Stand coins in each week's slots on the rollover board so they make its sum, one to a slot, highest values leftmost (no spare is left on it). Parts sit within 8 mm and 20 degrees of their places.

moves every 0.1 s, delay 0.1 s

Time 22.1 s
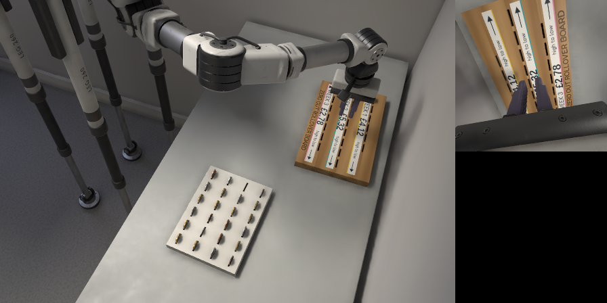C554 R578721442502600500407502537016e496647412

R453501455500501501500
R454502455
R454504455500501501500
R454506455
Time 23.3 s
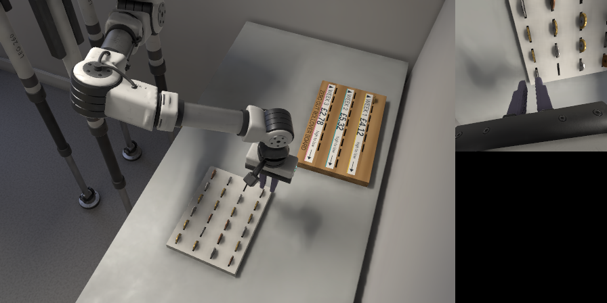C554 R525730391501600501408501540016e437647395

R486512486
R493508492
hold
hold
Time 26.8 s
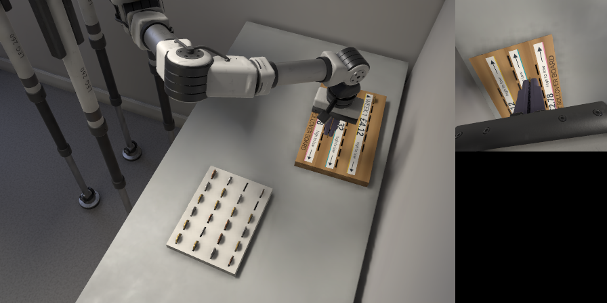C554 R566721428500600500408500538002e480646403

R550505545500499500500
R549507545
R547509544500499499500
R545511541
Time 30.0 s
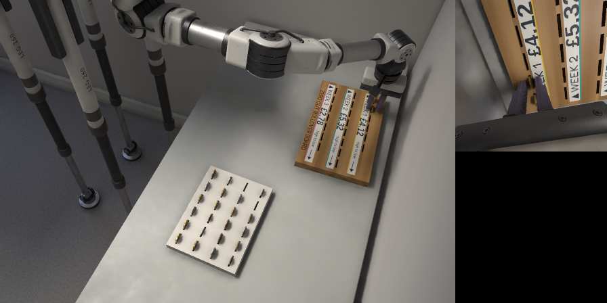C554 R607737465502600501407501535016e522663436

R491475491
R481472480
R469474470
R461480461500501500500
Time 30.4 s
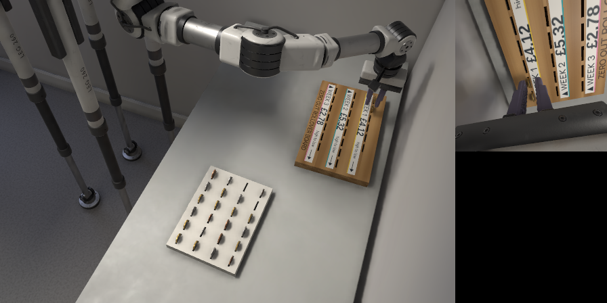C554 R602727460502600500407502536016e518657431

R456486457
R454490456500501501500
R454493456500501501500e453493464
R454496455e452494468
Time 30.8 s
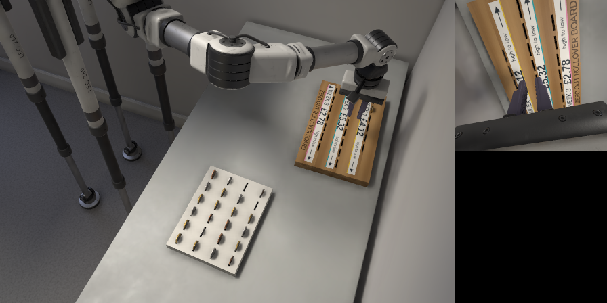C554 R584722442502600500407502537016e501649415

R453499454
R453500455500501501500
R454501456
R454503455
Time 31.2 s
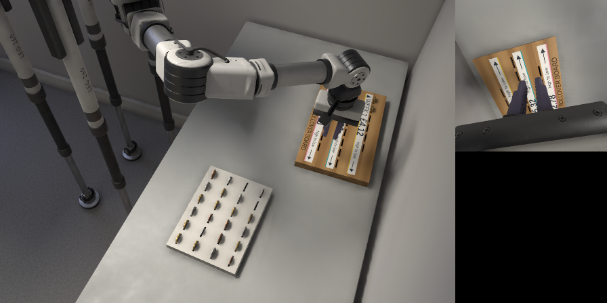C554 R564722424501600500408501538016e480646403

R453504455501501500500
R453505455
R454506456500501501500
R454508456500501501500
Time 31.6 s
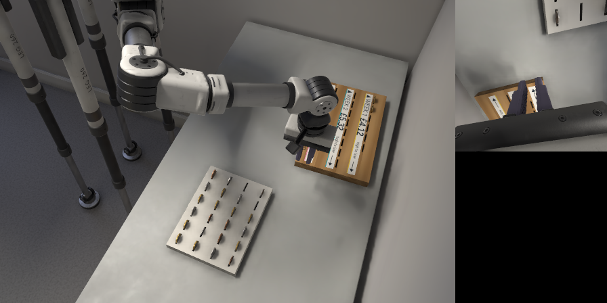C554 R545723406502600501408501539016e459645397

R454510456
R455511457500501500500
R457513459e463510499
R463514463500501501500
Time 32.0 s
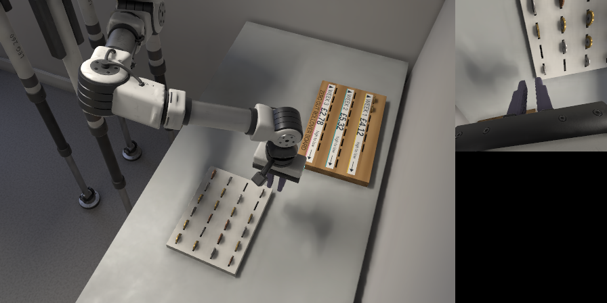C554 R527727388501600501408501540016e440646395

R469515470500501501500
R478513478
R486511487
R493508493
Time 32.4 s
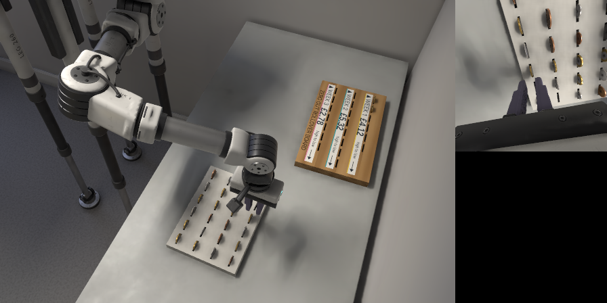C554 R515733377501600501409500541016e430650396

R497505497500501500500
R499501499
hold
hold
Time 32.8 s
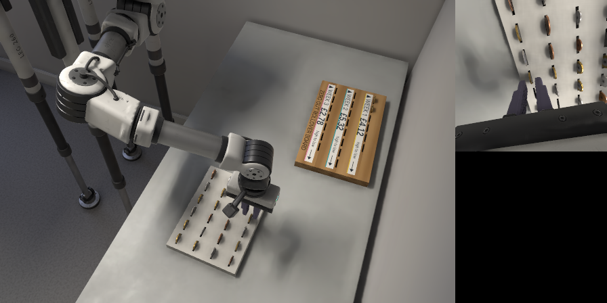C554 R514735375501600501409500542016e429651396

R500505500
R501511500
R501513500
R501510500
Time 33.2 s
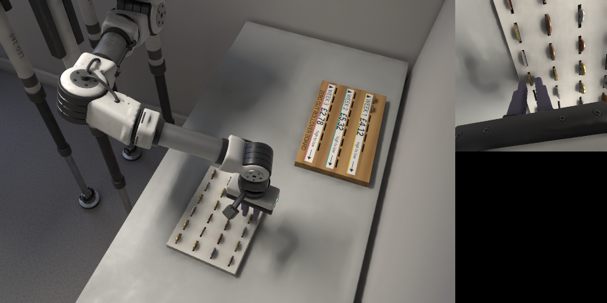C554 R514737375501600501409500542016e429652395

R500506500
hold
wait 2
R500499500500500500484
hold
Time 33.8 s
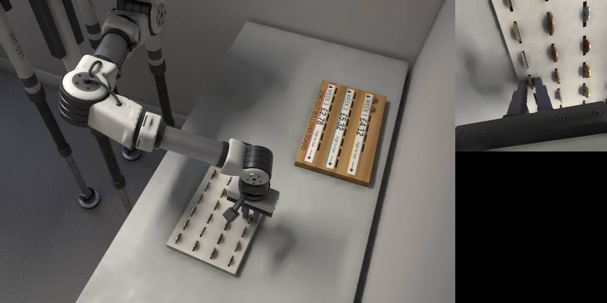C554 R514739375501600501409500542016e430654395

R500500500
hold
hold
hold
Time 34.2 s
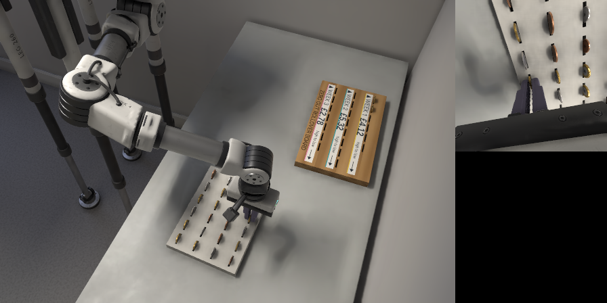C554 R514739375501600501409500542002e430654395

R500496500
R500490500
R504482503
R510475509
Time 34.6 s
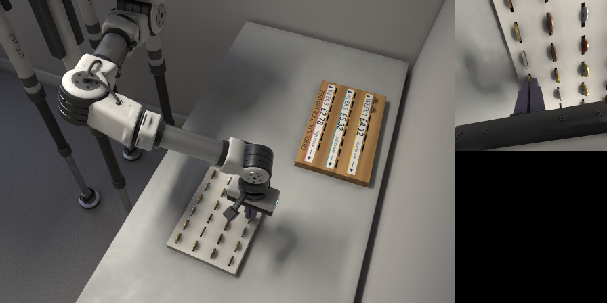C554 R514738375501600501409500542002e429653395

R521472518500499500500
R532475529
R542479537500499500500
R547484543500499500500
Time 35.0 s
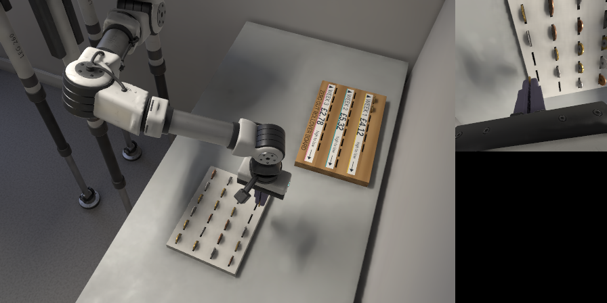C554 R522727382501600501409500541002e435647396

R549488545
R550492545500499500500
R551495545e550503505
R551497546500499499500
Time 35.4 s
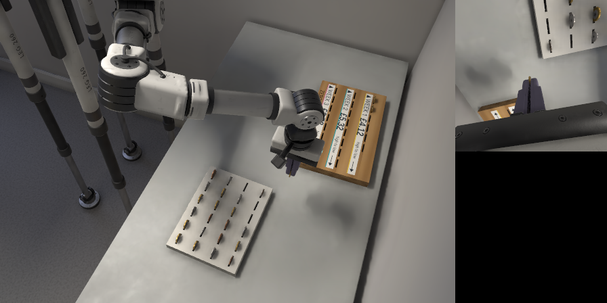C554 R539722398500600501408500540002e453644396

R551499546500499499500
R551500546
R550502546500499500500
R550504545
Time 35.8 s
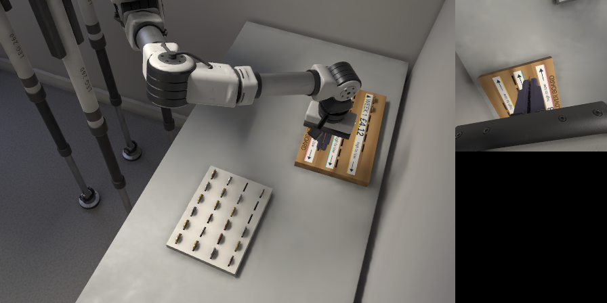C554 R562721419501600501408500539002e475646401

R550505545500498499500
R550507546
R548509544
R545511541500499500500
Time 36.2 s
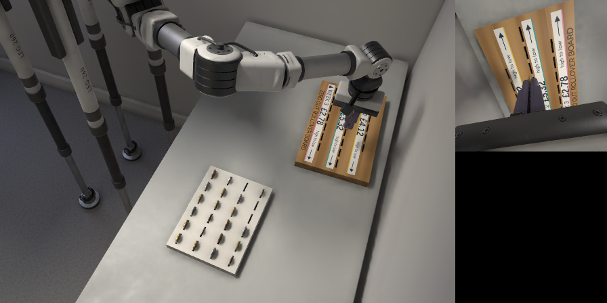C554 R583723438501600501407501537002e497650412

R539512535
R532513529
R523513520
R515512513499499499500
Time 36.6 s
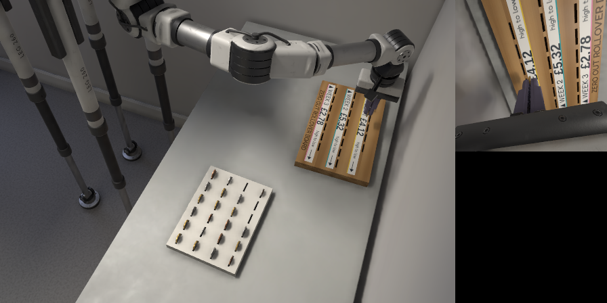C554 R598727451500600501407500536002e514656426

R508508506
R503503502
hold
R500500500
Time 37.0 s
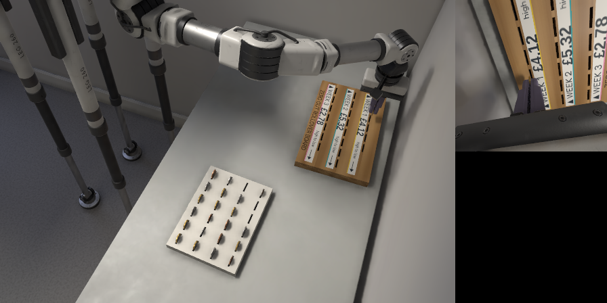C554 R604731456501600500406501535002e517658431

R500500500
R500503500
R500509500
R500513500
R500514500
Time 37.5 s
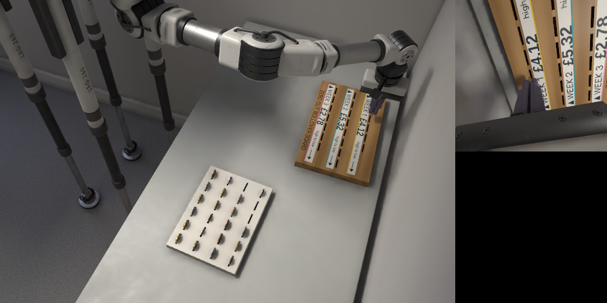C554 R604733456501600500406501535002e518659431

R500511500
R500509500
R500506500
hold
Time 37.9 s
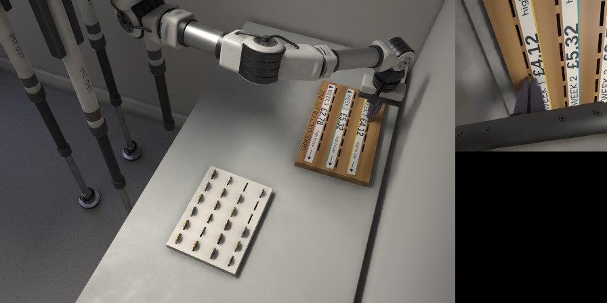C554 R604737456501600500406501535002e518661431

R500501500
hold
hold
R499500500500500500514
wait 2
